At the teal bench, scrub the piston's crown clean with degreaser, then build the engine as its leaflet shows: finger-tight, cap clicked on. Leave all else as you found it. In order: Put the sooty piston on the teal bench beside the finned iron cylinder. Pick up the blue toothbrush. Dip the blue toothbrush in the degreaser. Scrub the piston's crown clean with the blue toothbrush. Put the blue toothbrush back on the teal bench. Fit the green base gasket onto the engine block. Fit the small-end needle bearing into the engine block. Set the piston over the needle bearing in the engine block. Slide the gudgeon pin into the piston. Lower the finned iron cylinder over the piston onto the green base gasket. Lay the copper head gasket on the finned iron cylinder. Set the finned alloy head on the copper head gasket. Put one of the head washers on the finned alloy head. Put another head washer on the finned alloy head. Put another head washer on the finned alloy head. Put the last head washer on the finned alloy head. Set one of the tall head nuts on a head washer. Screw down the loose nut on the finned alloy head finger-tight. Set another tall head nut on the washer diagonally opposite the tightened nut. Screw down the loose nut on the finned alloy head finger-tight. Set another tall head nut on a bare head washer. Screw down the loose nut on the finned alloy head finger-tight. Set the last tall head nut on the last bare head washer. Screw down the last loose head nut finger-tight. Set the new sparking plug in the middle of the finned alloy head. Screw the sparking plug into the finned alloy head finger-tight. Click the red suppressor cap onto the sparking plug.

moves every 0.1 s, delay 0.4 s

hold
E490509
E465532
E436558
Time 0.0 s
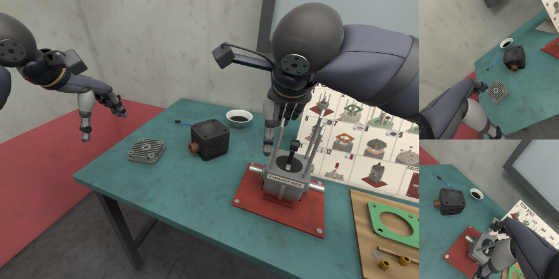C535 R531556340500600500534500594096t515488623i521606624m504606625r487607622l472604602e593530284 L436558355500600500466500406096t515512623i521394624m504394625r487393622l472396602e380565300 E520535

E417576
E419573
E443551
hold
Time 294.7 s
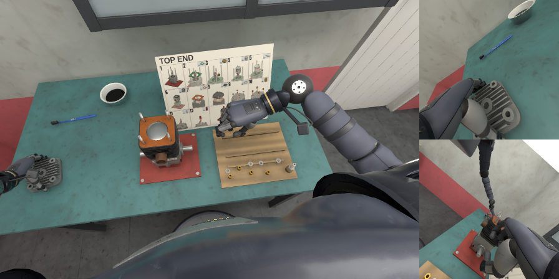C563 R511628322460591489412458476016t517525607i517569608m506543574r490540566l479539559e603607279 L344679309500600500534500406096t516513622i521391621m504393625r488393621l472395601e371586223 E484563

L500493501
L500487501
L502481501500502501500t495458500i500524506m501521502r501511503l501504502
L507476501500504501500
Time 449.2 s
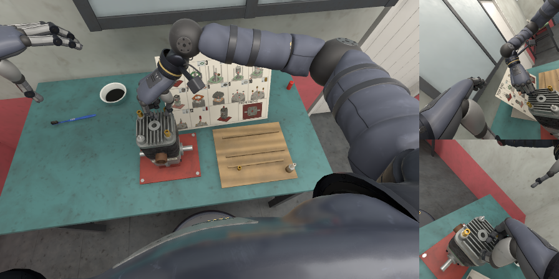C563 R464615333500600500408500461007t518532624i515563625m506544574r490540566l478539559e563572335 L419575332530591530437542435096t515523617i521384617m504383619r488382615l472386594e364570234 E484563

R496500509i500495499
R498501511
R501500511i501494499
R504500509i501493499
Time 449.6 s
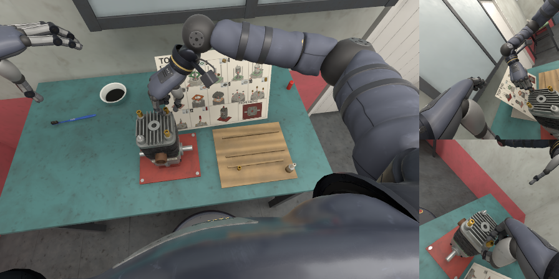C563 R470615337500600500408500461009t516531624i515568626m506544574r490540566l478539559e568572335 L419575332529591530437542435096t515523617i521384617m504383619r488382615l472386594e364570234 E484563

R505500507i501492498
R496500500i501492498
R480500489i501493498
R477500484
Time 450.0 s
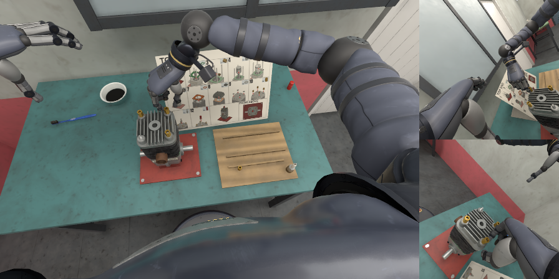C563 R470615341500600500408500461011t515530624i515568626m506544574r490540566l478539559e568571335 L419575332530591530437542435096t515523617i521384617m504383619r488382615l472386594e364570233 E484563

R489500488i500500501
R501499492i500503501
R504500491i499504501
R502500490t504505499
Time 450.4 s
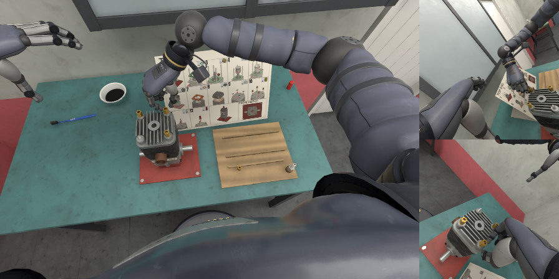C563 R465616339500600500408500461007t515530624i516560624m506544574r490540566l478539559e564572335 L419575332529591530437542435096t515523617i521384617m504383619r488382615l472386594e364570233 E484563

R499500489t506506499
R497500490t507508499
R496500491t506510498
R504500498t503510498
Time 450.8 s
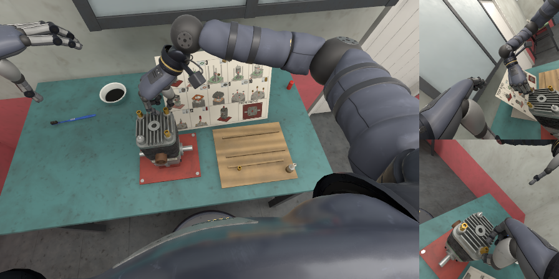C563 R464616336500600500408500462013t511525625i515563625m506544574r490540566l478539559e563572335 L419575332529591530437542435096t515523617i521384617m504383619r488382615l472386594e364570233 E484563

R520500510t500506499
R523500515t497499501
R511500512t497496501
R500500506
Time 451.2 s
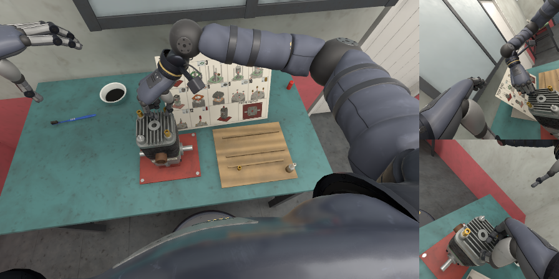C563 R464616333500600500408500461007t518531624i515563625m506544574r490540566l478539559e563572335 L419575332530591530437542435096t515523617i521384617m504383619r488382615l472386594e364570234 E484563

Ri500496499
Rt499499500i500495499
Ri500495499
Ri500495499
